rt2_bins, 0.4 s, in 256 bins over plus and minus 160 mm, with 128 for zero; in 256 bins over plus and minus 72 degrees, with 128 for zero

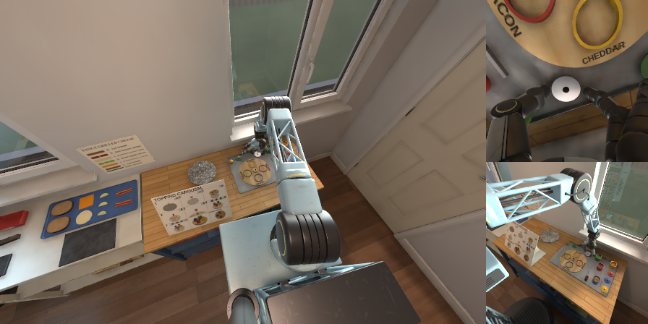R 817 -135 31, -1 0 -100, 35 94 -1, 59, tips 0 -42 176, 30 124 157, 0 40 178, -30 124 157. Base. Camera 10 187 1168, 54 -13 -83, -24 -97 0

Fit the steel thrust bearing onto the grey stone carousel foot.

0 128 128 126 128 128 128 162 128 131 128 128 128 128 128 126 128 128 128 128 128 128 128
